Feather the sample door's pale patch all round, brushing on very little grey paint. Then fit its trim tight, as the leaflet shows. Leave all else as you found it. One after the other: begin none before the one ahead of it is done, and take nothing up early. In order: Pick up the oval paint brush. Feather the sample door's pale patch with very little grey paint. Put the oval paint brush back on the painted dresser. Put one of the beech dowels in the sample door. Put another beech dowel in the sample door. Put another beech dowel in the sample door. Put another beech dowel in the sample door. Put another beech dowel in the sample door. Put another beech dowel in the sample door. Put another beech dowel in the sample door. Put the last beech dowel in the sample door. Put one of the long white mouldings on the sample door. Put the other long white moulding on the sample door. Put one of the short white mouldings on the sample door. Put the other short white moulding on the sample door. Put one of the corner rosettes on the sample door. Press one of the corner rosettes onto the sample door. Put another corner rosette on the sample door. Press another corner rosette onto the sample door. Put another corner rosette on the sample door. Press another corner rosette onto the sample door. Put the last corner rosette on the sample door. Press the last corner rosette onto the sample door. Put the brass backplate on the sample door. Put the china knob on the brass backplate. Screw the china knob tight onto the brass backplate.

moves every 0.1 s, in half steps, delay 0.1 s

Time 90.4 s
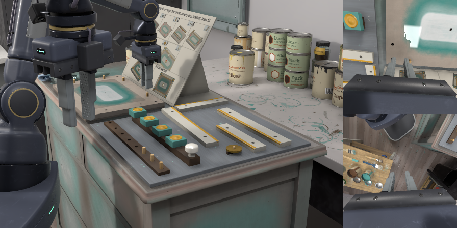C521 R463569417500600500562500578027e389517394 L480609587500600500455500589024e416519554

L500498387
L500498387
L498500385
L500500384
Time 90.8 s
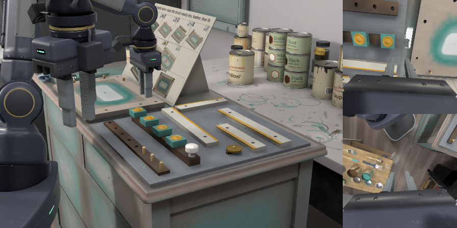C521 R463569417500600500562500578027e389517394 L480609564500600501455500589024e409517551

L500498384
L500498387
L500498387
L500500387
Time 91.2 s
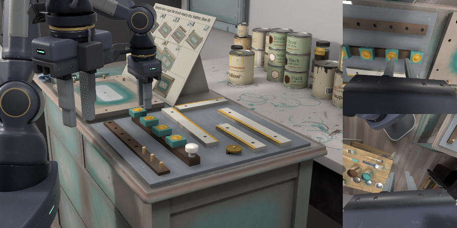C521 R463569417500600500562500578027e389517394 L481608540500600501455499589024e410517551

L500500384
L500500384
L500500387
L499500392e556508492
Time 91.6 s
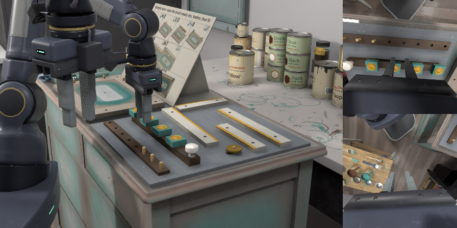C521 R463569417500600500562500578027e389517394 L481609515500600501455499589024e419518550

L499502407
L500508428
L498516457
L498516480
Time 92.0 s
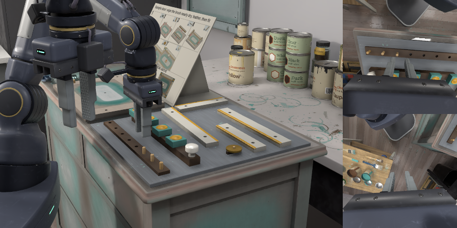C521 R463569416500600500562500578027e389517394 L481611500500600501455499589024e429520548

L497508492
hold
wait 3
L500500503
hold
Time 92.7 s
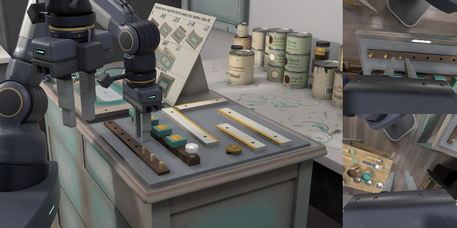C521 R463569416500600500562500578027e389517394 L481612499500600500455500589024e430520548

hold
hold
L497518502
L497536502
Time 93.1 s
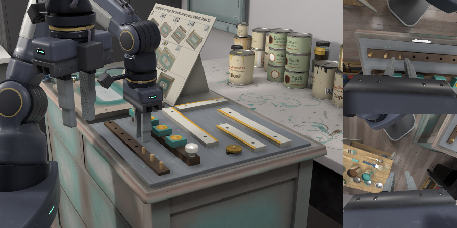C521 R463569416500600500562500578027e389517394 L481612499500600500455500589024e430520547

L498536501
L498522501
L498510501
hold
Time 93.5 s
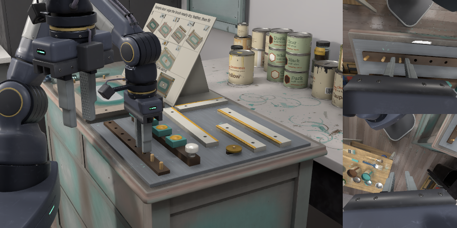C521 R463569416500600500562500578027e389517394 L481619499500600500455500589024e433521547

hold
L497498500500500500476
hold
hold
hold
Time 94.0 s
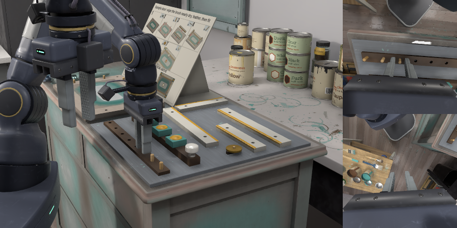C521 R463569416500600500562500578027e389517394 L481619499500600500455500589013e433521547

hold
hold
L498496501
L498484501
L497466502
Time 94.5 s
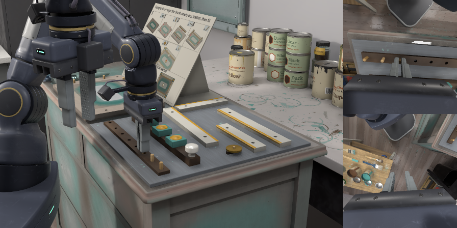C521 R463569416500600500562500578027e389517394 L481618499500600500455500589006e432521547

L491446511
L482438526
L465454555
L451476580
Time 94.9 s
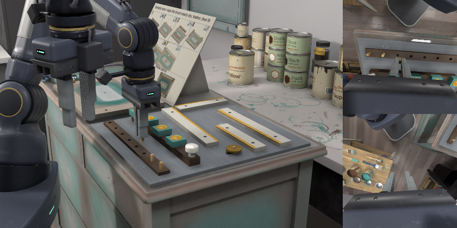C521 R463569416500600500562500578027e389517394 L479608503500600500455500589006e421518550

L444492593
L441498592
L440500595
L442500594
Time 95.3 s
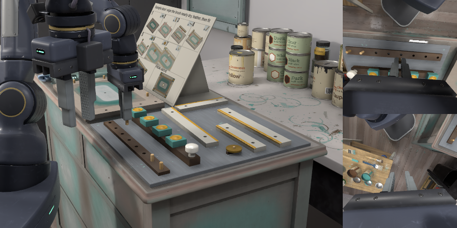C521 R463569417500600500562500578027e389517394 L467606522500600500455500589006e398517551

L442500594
L442498594
L440498595
L440500595
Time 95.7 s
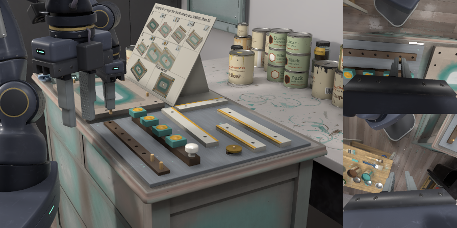C521 R463569417500600500562500578027e389517394 L455606542500600499455501589006e380520546

L441500597
L441500597
L441498597
L441500597
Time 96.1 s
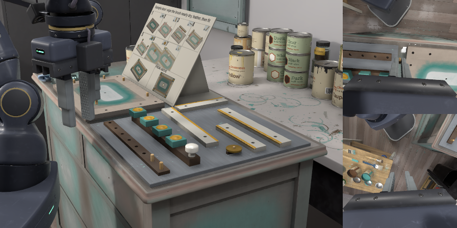C521 R463569417500600500562500578027e389517394 L443606562500600499455501589006e371522541

L449504584
L459512569
L476518545
L490522520
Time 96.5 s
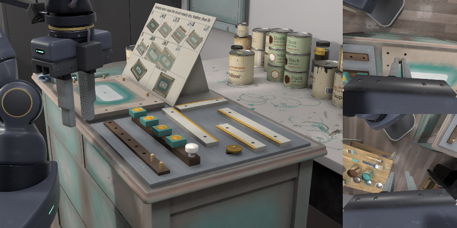C521 R463569417500600500562500578027e389517394 L433608578500600499455501589006e370522540

L496516505
L498506501
hold
hold
